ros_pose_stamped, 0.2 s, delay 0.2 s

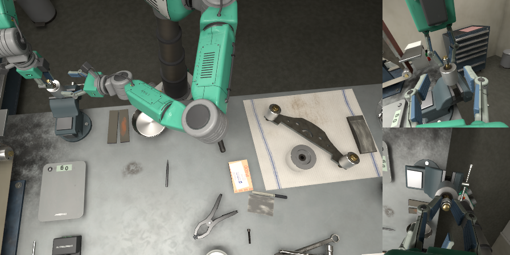R 545 -18 227, 0 -2 -100, -67 -74 2, 19. L 498 42 234, 60 -78 -20, -79 -61 0, 66. Base. Camera 500 662 1010, -24 -24 -94, -72 70 0
right_pose: {position: {x: 0.5445, y: -0.0183, z: 0.2274}, orientation: {x: 0.934, y: -0.357, z: 0.001, w: 0.009}}
right_gripper: {position: 0.0193}
left_pose: {position: {x: 0.4985, y: 0.0423, z: 0.2342}, orientation: {x: 0.694, y: -0.342, z: 0.568, w: 0.280}}
left_gripper: {position: 0.0663}
base: {forward: 0.0000, left: 0.0000, turn_left: 0.000}

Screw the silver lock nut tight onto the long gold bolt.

right_pose: {position: {x: 0.5421, y: -0.0212, z: 0.2349}, orientation: {x: 0.934, y: -0.358, z: 0.002, w: 0.009}}
right_gripper: {position: 0.0000}
left_pose: {position: {x: 0.4983, y: 0.0423, z: 0.2344}, orientation: {x: 0.694, y: -0.342, z: 0.568, w: 0.280}}
base: {forward: 0.0000, left: 0.0001, turn_left: 0.000}
